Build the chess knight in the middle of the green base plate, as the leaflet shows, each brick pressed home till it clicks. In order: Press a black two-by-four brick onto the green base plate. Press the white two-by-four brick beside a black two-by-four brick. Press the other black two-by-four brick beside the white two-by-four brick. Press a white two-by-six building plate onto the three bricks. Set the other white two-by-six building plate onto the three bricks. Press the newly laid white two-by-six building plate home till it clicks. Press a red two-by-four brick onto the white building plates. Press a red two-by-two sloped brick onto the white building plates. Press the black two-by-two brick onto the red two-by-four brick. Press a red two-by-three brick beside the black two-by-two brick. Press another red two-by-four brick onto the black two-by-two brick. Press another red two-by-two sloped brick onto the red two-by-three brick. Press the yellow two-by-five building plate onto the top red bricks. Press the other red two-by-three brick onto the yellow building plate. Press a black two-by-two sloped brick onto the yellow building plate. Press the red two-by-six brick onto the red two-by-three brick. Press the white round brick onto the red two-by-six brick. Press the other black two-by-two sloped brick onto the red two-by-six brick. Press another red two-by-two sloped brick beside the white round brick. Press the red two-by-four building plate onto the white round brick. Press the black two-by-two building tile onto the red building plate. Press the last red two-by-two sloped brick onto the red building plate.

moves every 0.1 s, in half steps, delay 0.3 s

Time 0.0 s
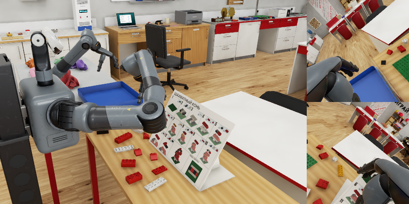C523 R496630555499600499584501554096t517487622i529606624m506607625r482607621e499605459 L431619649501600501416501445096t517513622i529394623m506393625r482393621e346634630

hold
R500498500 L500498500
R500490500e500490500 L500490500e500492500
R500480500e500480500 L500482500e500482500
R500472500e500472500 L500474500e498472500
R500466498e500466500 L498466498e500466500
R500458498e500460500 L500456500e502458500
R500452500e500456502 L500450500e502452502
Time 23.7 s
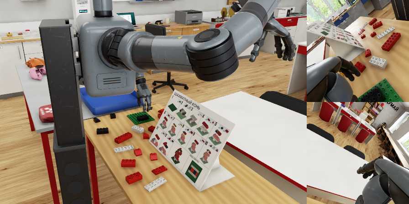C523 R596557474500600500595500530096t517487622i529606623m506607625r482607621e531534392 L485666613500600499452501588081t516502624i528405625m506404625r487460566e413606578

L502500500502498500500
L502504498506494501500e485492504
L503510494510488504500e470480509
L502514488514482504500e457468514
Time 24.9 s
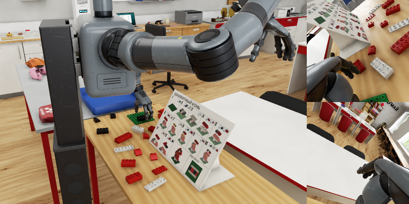C523 R596557474500600500595500530096t517487622i529606623m506607625r482607621e531534392 L484674598497600508427493568087t516505624i528402625m506401624r487460566e394587584

L486502461492492497500e489476506
L495500483496496499500
L499500496
hold
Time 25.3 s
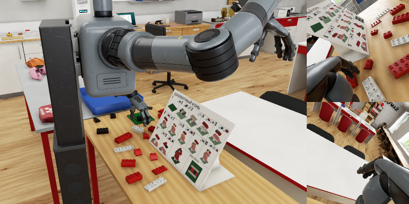C523 R595557474500600500595500530096t517487622i529606623m506607625r482607621e531534392 L480675584500600501420500560087t516505624i528402625m506401624r487460566e390578586

hold
L496508497t500498500i500501500m500502500
L495518495t500495500i500504500m500505500
L493528495i500504500m500505500
L495534495t500495500i500504500m500505500
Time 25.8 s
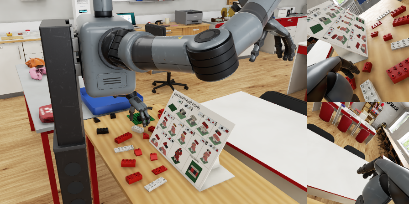C523 R596557474500600500595500530096t517487622i529606623m506607625r482607621e531534392 L480675584500600500419500559087t516505624i528402625m506401624r487460566e389578586

L496528497t500495500i500504500m500505500
L498518498t500495500i500504500m500505500
L500510500t500495500i500504500m500505500
Lt500496500i500504500m500505500
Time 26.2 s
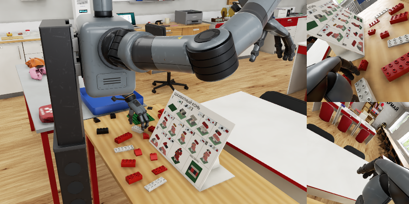C523 R596557474500600500595500530096t517487622i529606623m506607625r482607621e531534392 L479681583500600500420500559075t517499624i528407625m506408624r487460566e391581585

Lt500496500i500504500m500505500
Lt500496500i500504500m500505500
Lt500501500i500504500m500501500
Lt500501500i500504500m500499500
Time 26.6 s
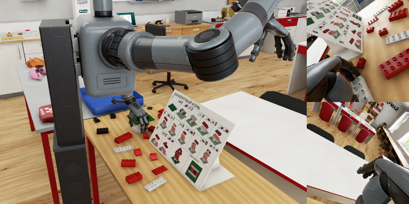C523 R596557474500600500595500530096t517487622i529606623m506607625r482607621e531534392 L479683582500600500419500559065t517494624i527412625m506413624r487460566e391582585

Lt500494500i500502500m500503500
Lt501480499i500507500m500509499r500499498
Lt502468495i499513499m500515497r500500497
Lt503466494i499516498m500516496r500500497
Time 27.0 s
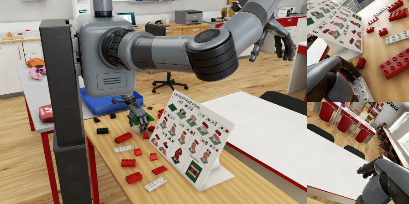C523 R596557474500600500595500530096t517487622i529606623m506607625r482607621e531534392 L479683582500600500420500559062t517494624i527416625m506415625r487460566e391582585

Lt503466493i499518498m500518496r500500497
Lr500500497
Lr500500497
L500498500m500518496r500500497
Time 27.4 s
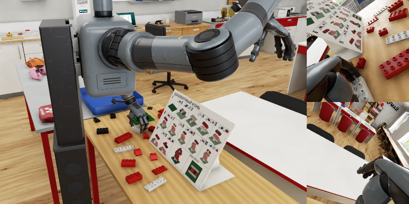C523 R596557474500600500595500530096t517487622i529606623m506607625r482607621e531534392 L479683582500600500420500559058t516490624i527416625m506416624r487460563e391582585

L500486500
L500472500500502500500r500499498
L499462504500512500500
L499454508500526500500
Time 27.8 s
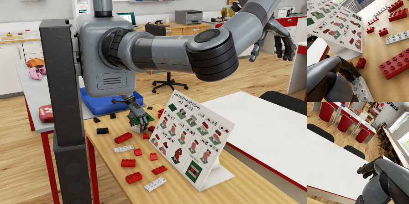C523 R596557474500600500595500530096t517487622i529606623m506607625r482607621e531534392 L479682582500600500420500559057t516490624i527416625m506416624r487460559e391581585

L500450514500544500500r500499499
L501448522498558500500
L501448535498566500500
L501452545498570500500
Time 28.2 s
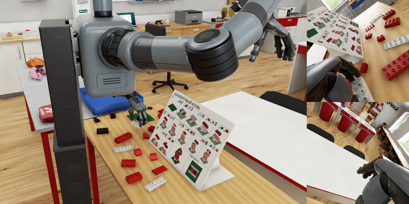C523 R595557474500600500595500530096t517487622i529606623m506607625r482607621e531534392 L478672584500600501432499574057t516490624i527416625m506416624r487458558e392574592

L502458553498572500500
L501466557500572502500
L502478561500574502500
L504490565500574500500
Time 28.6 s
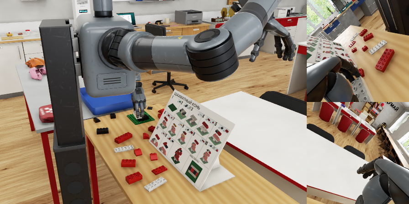C523 R596557474500600500595500530096t517487622i529606623m506607625r482607621e531534392 L478662593501600500477500597057t516490624i527416625m506416624r487458557e402568604

L506500566498572500500
L504512563500572502500
L505524559500572502500
L506532554500570500500
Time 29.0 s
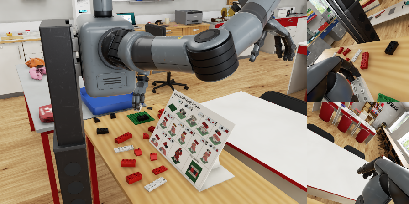C523 R596557474500600500595500530096t517487622i529606623m506607625r482607621e531534392 L479659605501600500525500597057t516490624i527416625m506416624r487458557e412568610

L504536541502564500500
L501538531502554500500
L501536518502542500500
L502532511502528500500
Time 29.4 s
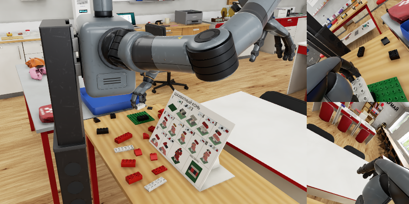C523 R596557474500600500595500530096t517487622i529606623m506607625r482607621e531534392 L480665618500600499574500568057t516490624i527416625m506416624r487458557e427575614

L502526502502514500500
L500520500
hold
L500504500500500498500
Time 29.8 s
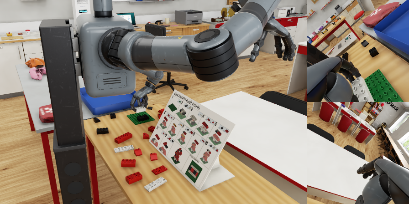C523 R596557474500600500595500530096t517487622i529606623m506607625r482607621e531534392 L480672621499600500587501550057t516490624i527416625m506416624r487458557e431579613

hold
hold
L500510502502502500500
L502522502502504500500
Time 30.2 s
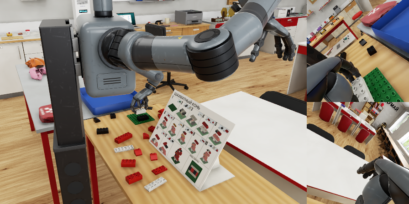C523 R596557474500600500595500530096t517487622i529606623m506607625r482607621e531534392 L480673621500600500587500549057t516490624i527416625m506416624r487458557e431580613

L502524500
L502520498
L500516498
L500514498
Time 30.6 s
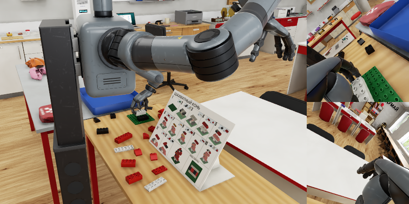C523 R596557474500600500595500530096t517487622i529606623m506607625r482607621e531534392 L481677621500600501588500548057t516490624i527416625m506416624r487458557e433582612

L500512498
L502512498
L502514500
L502520500
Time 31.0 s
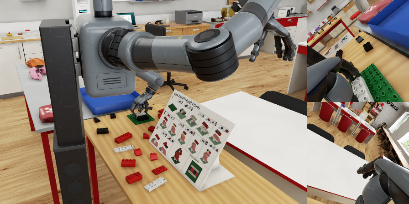C523 R596557474500600500595500530096t517487622i529606623m506607625r482607621e531534392 L481680621500600501588500548057t516490624i527416625m506416624r487458557e434584611

L502526500
L504530503
L504532503
L502534502
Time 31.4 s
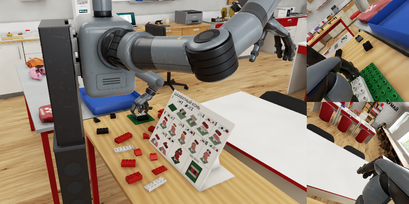C523 R595557473500600500595500530096t517487622i529606623m506607625r482607621e531534392 L481681621500600502588499548057t516490623i527416625m506416624r487458557e434585610

L502534500
hold
hold
L500512500
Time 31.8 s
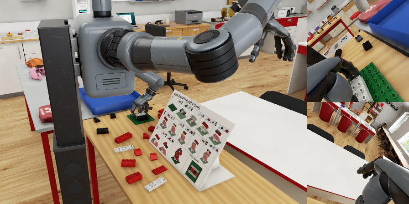C523 R595557473500600500595500530096t517487622i529606623m506607625r482607621e531534392 L481681621500600502588500548057t516489623i527415625m506415623r487458557e435585610

L498494500
L498488500
L498486502
L498490500
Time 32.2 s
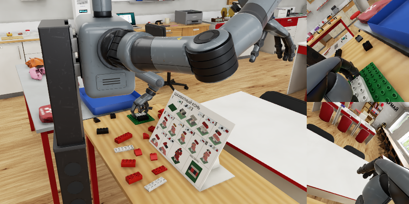C523 R595557474500600500595500530096t517487622i529606623m506607625r482607621e531534392 L481681621500600501588499548057t516489623i527416625m506416624r487458557e435585610

hold
hold
hold
hold
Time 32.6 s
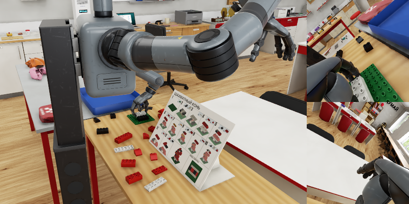C523 R595557474500600500595500530096t517487622i529606623m506607625r482607621e531534392 L481679621500600501588499548057t516490623i527416625m506416624r487458557e433583611

hold
L500500498498500500500
L502502498496500499500
L502506500496500499500
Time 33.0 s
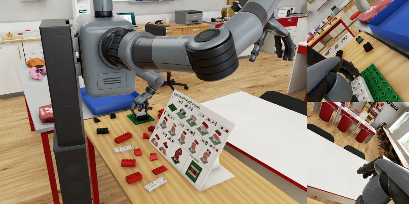C523 R596557474500600500595500530096t517487622i529606623m506607625r482607621e531534392 L481679621500600501588499548057t516490623i527416625m506416624r487458557e433583611

L502510500
L500510500
L500510500
L500514500
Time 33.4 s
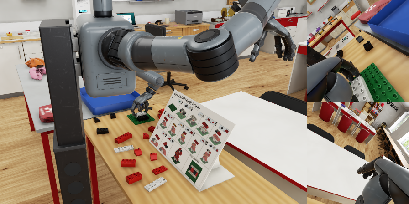C523 R596557474500600500595500530096t517487622i529606623m506607625r482607621e531534392 L481680621500600498588500548057t516490623i527416625m506416624r487458557e434584611

L502520500
L502524500
L502528500
L502526502
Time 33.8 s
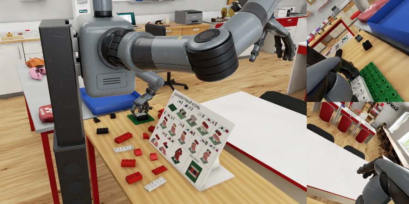C523 R595557474500600500595500530096t517487622i529606623m506607625r482607621e531534392 L481682621500600499588500548057t516490623i527416625m506416624r487458557e435585610

L502528500
hold
hold
L502528502
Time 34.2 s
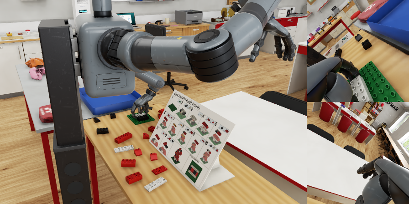C523 R595557473500600500595500530096t517487622i529606623m506607625r482607621e531534392 L481682621500600499588500548057t516489623i527416625m506416624r487458557e436586610

hold
L502526500t502475496i499514499m500514498r500499499
L500514500t501491500i500505500m500505500r500500499
L498502500t500501500i500499500m500500501r500501500
L498500500t500501500m500499500r500501501
L500500500t500501500i500498500m500498500
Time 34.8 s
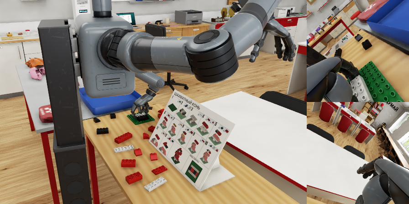C523 R595557473500600500595500530096t517487622i529606623m506607625r482607621e531534392 L481682621500600499588500548058t516490623i527415625m506415624r486457556e436586610

L500488498t500501500i500498500m500498500
L498476498t500506500i501495500m500495500r500500501
L496462497t501511500i501490500m500490500r500501505
L492456497t501513500i501490500m500488500r500501505
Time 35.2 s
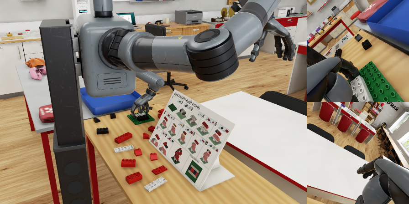C523 R596557474500600500595500530096t517487622i529606623m506607625r482607621e531534392 L481681621501600499588500548063t516492623i527413625m506413624r487458557e435585611

L478456484500504500500t501508500i501493500m500492500r500501506
L460462469500506500500t500503500i500498500m500498500r500500505
L439470452500510500500
L419480439500512502500r500500502
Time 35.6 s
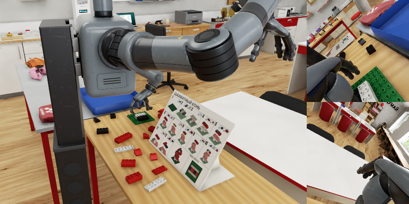C523 R596557474500600500595500530096t517487622i529606623m506607625r482607621e531534392 L480673620501600499588500548086t517504623i528402625m506402624r487459562e432581612

L410492431500512502500
L404504426500514500500
L405510420500516500500
L410512417500516500500e456476485
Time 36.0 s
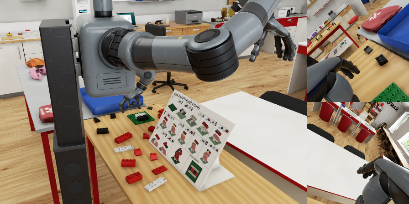C523 R596557474500600500595500530096t517487622i529606623m506607625r482607621e531534392 L463668607500600500592500539088t517506623i528402625m506402624r487460566e418567614

L418512416500514500500
L426514417500512500500
L439512426500512500500
L453510440500510500500
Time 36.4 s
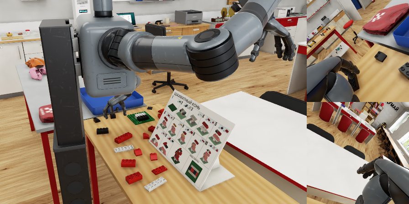C523 R596557474500600500595500530096t517487622i529606623m506607625r482607621e531534392 L443670589500600500596500528088t517506623i528402625m506402624r487460566e409561611

L468512457500506500500
L480514473500504502500
L490510486
hold
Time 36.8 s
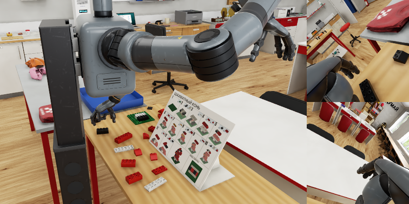C523 R596557474500600500595500530096t517487622i529606623m506607625r482607621e531534392 L433673576501600500598499521088t517506623i528402625m506402624r487460566e404563607

hold
hold
L501510508t500493500i500505500m500505500
L499520516
L499532516t500494500i500505500m500505500
